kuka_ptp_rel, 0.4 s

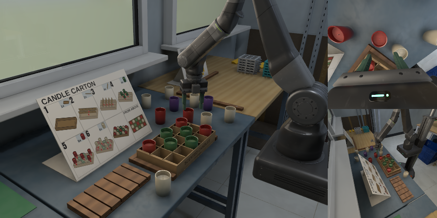R joints 0 40 95 0 44 45, 520 -62 106, 0 0 -100, -70 -72 0, 64. Torso joints 482. Base. Camera -53 966 625, 53 -74 -41, -81 -58 1

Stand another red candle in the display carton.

PTP_REL {A1 2.85, A2 3.39, A3 -6.37, A4 0.27, A5 3.23, A6 -3.08}
